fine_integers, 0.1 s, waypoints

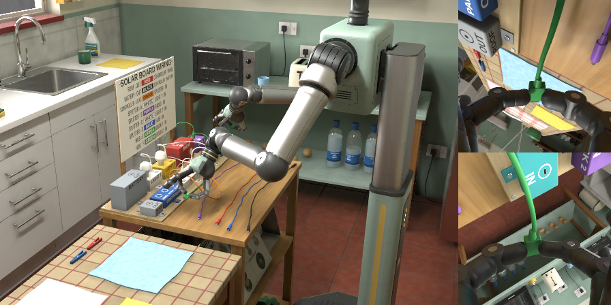R 606 -200 149, 37 -53 -76, 89 -3 45, 10, tips 0 -16 129, 23 78 145, 0 11 132, -23 78 145. L 506 359 85, 25 59 -77, -90 -15 -41, 10, tips 0 16 130, 23 -78 145, 0 -12 130, -23 -78 145. Base. Camera -392 1846 947, 41 -83 -37, -90 -45 1
60569,-19951,14918,18630,15776,-826,978,0,-1622,12872,2303,7805,14509,0,1127,13179,-2303,7774,14527,50623,35939,8489,-19759,14668,2043,952,0,1570,12991,2303,-7812,14548,0,-1151,12976,-2303,-7755,14532,0,0,0

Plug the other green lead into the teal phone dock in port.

64247,-18998,14634,18498,17265,-1640,0,0,-388,12114,2303,7794,14517,0,-882,11768,-2303,7701,14542,53994,36453,7858,-19156,16385,2919,0,0,319,12140,2303,-7747,14532,0,746,11782,-2303,-7815,14443,-21,41,10
